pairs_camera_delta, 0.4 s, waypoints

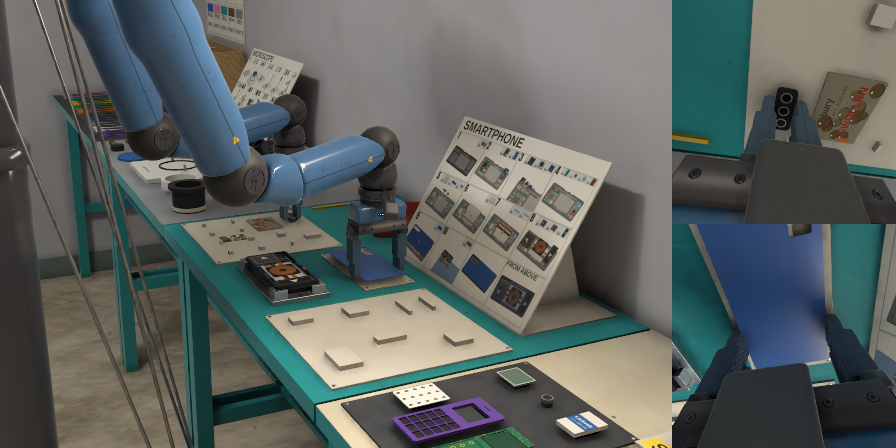R 74 78 1610, 0 95 31, 92 -12 38, 79. L -100 -25 1926, 0 95 30, -91 12 -39, 19. Base. Camera 585, 0 -95 -31

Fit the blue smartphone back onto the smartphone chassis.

R: position x=-2 y=-10 z=-4 grip=-3 | L: position x=-1 y=-11 z=-6 grip=-2 | base forward=+0 left=+0 turn_left=+0.0
